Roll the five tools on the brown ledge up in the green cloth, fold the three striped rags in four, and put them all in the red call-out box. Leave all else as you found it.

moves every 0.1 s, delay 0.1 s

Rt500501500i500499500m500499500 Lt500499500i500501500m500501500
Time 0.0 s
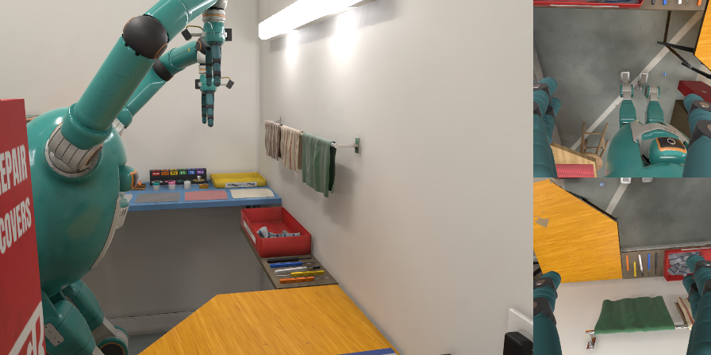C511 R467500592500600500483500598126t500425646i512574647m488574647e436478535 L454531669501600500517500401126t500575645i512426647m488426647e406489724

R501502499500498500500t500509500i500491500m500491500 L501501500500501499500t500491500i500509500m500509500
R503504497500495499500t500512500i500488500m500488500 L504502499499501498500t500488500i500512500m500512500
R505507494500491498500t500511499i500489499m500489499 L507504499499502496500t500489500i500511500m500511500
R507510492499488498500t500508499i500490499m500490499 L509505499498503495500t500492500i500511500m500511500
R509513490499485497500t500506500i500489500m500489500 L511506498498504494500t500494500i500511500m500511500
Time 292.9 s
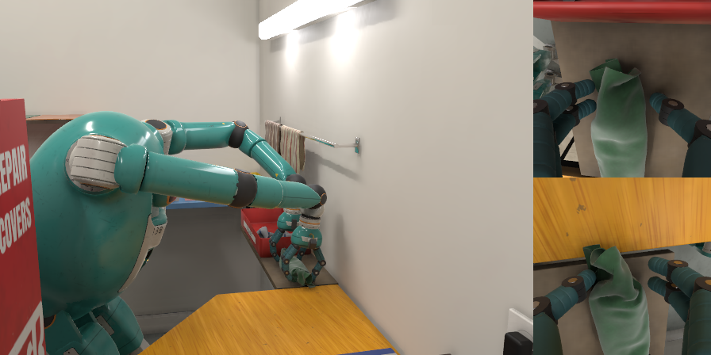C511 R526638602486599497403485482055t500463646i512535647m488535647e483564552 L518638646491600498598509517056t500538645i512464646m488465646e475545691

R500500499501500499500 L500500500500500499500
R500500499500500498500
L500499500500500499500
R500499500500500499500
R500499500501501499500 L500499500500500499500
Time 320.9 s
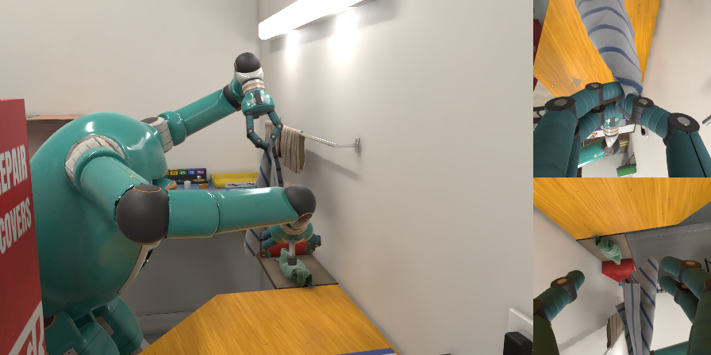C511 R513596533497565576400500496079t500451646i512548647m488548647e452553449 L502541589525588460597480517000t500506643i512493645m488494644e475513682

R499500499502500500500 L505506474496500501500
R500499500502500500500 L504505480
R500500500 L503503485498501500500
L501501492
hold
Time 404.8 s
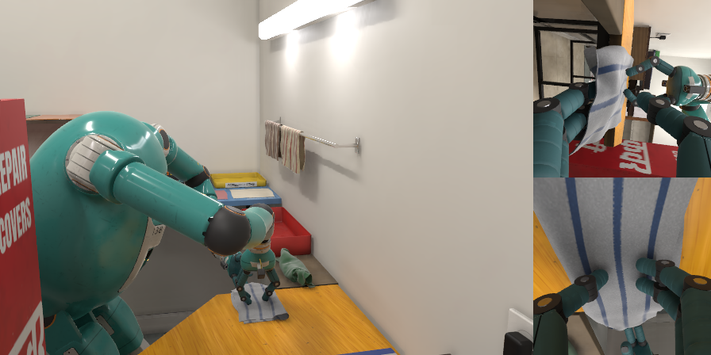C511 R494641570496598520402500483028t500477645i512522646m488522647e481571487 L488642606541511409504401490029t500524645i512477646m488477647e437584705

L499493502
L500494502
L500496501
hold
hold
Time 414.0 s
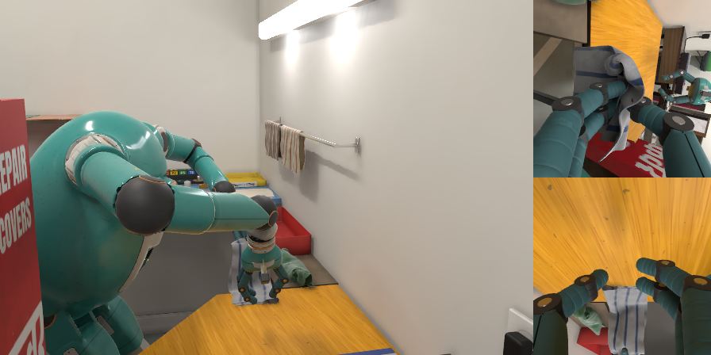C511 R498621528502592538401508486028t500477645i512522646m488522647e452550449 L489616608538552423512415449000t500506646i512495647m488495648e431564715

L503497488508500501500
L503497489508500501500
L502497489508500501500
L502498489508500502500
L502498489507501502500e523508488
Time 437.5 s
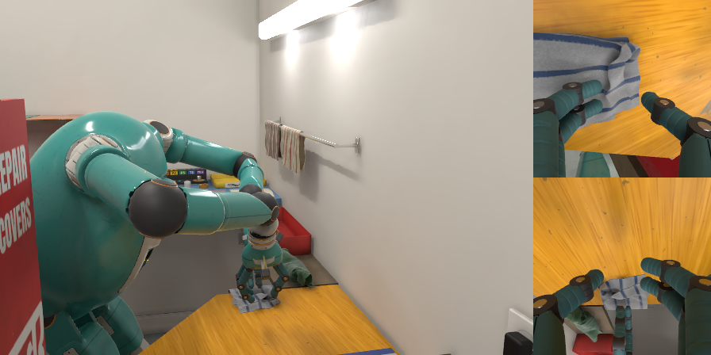C511 R498622532501594533401506484038t500472645i512527646m488527647e457552452 L495631576509588454516453413040t500529646i512471647m488472647e481570676

R499504519494498500500 L493495530490497498500
R498505518494498500500 L493496532489496498500e467489541
R499505518494498500500 L493497533489496498500
R499505517494498500500 L493499531489497497500
R498505516494498500500 L494500527489497497500
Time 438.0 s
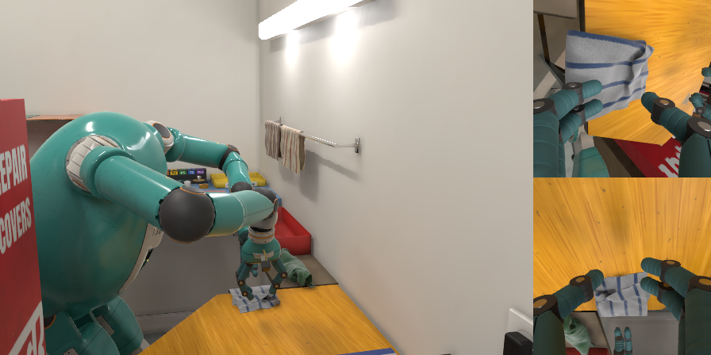C511 R497624542500597522402504480038t500472645i512527646m488527647e468557461 L491627591516577438519436425040t500529646i512471647m488472647e464566698

R498506516495498500500 L495501524490496497500
R499507515495499499500 L495503521490496497500
R499507515495499499500 L495505519490497497500
R498507514495499499500 L495508519490497496500
R498507514494498500500 L495510518490496496500
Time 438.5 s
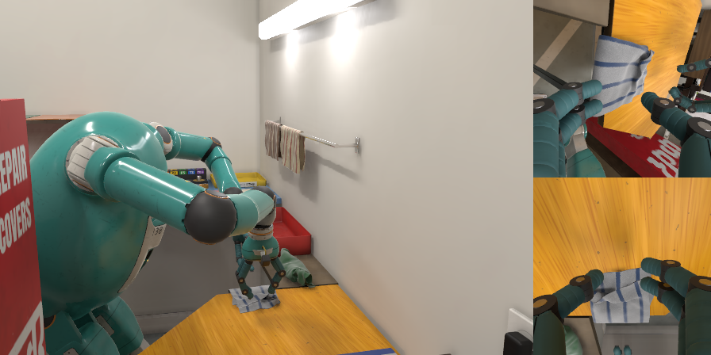C511 R497628550500599513403503477038t500472645i512527646m488527647e476561472 L488628604524563426519422440040t500529646i512471647m488472647e448561710

R499507514494498500500 L494511517490496496500
R499508513495499499500 L495512516490497496500
R499509513495499499500 L495515515490497497500
R498509512495499500500 L495516512491497497500
R499508510496499500500 L495515510492497497500
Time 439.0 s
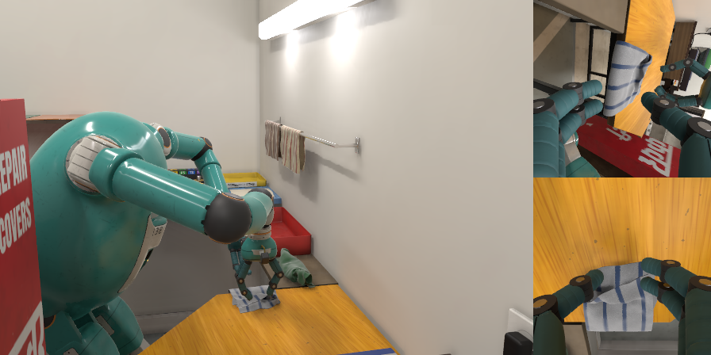C511 R496631557500600503403501474038t500472645i512527646m488527647e482564484 L486633612532547418516412456040t500529646i512471647m488472647e439561713

R499506508497499499500 L496513508493497497500
R499505506497499499500 L498510505495498498500
L499506503497499499500
hold
R500500500
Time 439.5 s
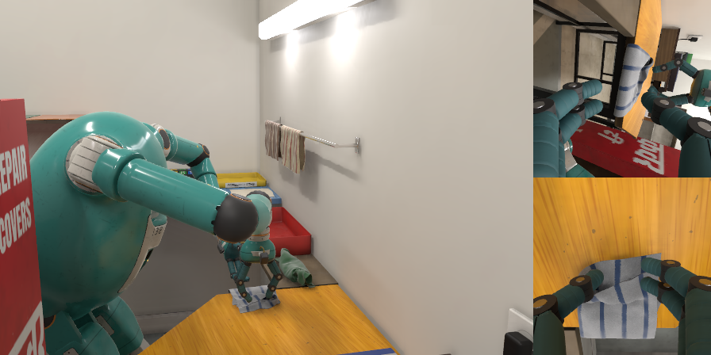C511 R496635561501600496404500472038t500472645i512527646m488527647e485566490 L484640616538534414514406469040t500529646i512471647m488472647e437567713

hold
hold
R500501501
R499503501e500498501
R498504500
R499504500
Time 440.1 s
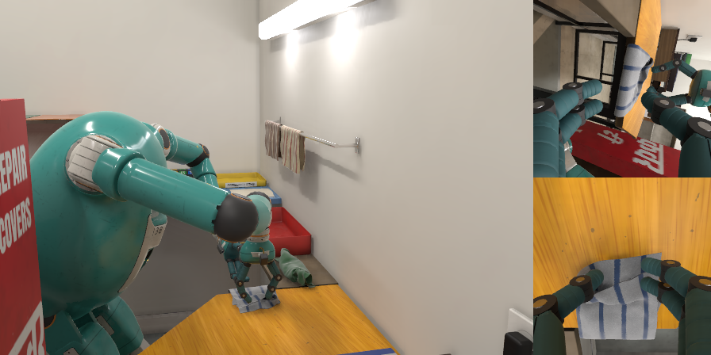C511 R495636561501600497404500472038t500472645i512527646m488527647e485566491 L484640616538534414514406469040t500529646i512471647m488472647e437567713

R499505500
R499504501
R499503500
R499503500
R500504500
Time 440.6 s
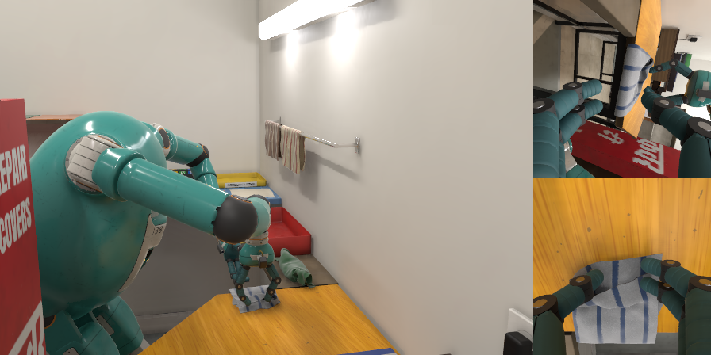C511 R495638562501600497404500472038t500472645i512527646m488527647e485567491 L484640616538534414514406469040t500529646i512471647m488472647e437567713

R500505500
R500504500
R500504500
R500504500
R500504501
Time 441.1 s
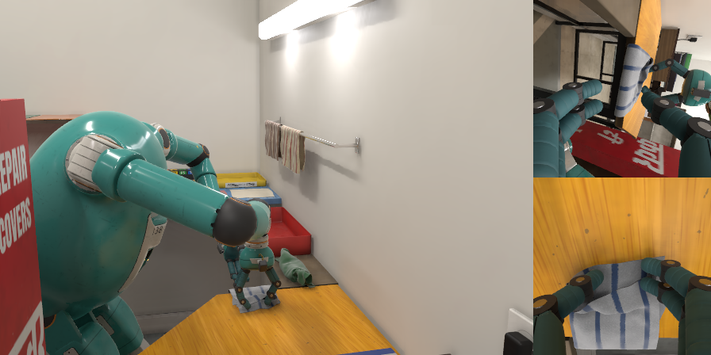C511 R495640561501600497404500472038t500472645i512527646m488527647e484568491 L484640616538534414514406469040t500529646i512471647m488472647e437567713

R500504501
R499504500
R500500500
hold
hold
hold
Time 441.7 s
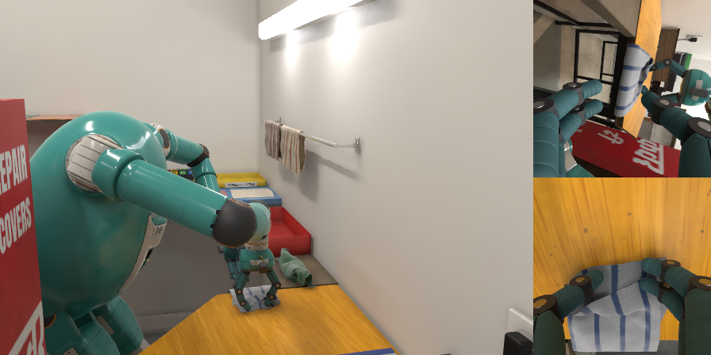C511 R495641562501600497404500472038t500472645i512527646m488527646e484569491 L484640616538534414514406469040t500529646i512471647m488472647e437567713

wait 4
R500501500
R500502500
hold
Rm500501501
R500502500
hold
hold
Rt500505500i500496500m500496500
Rt500512500i500489500m500488500
R500502500500500500500t500512500i500489500
Rt500504499i500497500m500497500
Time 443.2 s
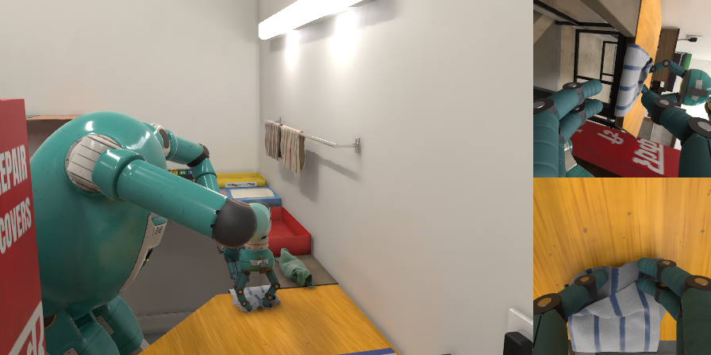C511 R495641562501600497404500472025t500479646i512521646m488521646e484569492 L484640616538534414514406469040t500529646i512471647m488472647e437567713

R500502499t500512495i500491497m500491497
Rt500519492i500485495m500485495
Rt500519492i500485495m500484495
Ri500490497
R500501500t500506498i500495499m500493498
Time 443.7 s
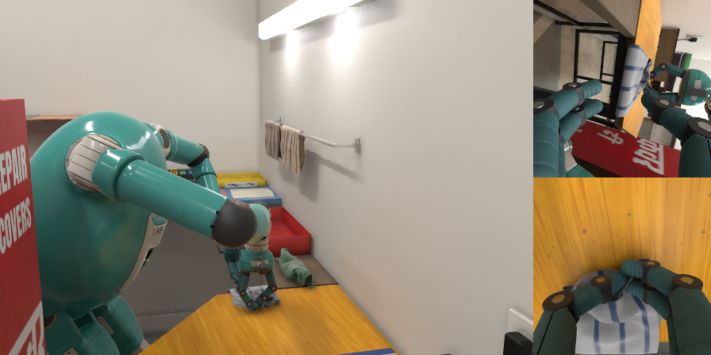C511 R495642562501600497404500472000t500496640i512506642m488509644e484569491 L484640616538534414514406469040t500529646i512471647m488472647e437567713

R500502500t500502500i500500501m500496499
R500503500t500499502i500503502m500498500
Rt500497502i500504502m500499501
Rt500497502i500504502m500500501
Rt500497502i500504502m500501502
R500502500t500497502m500503502
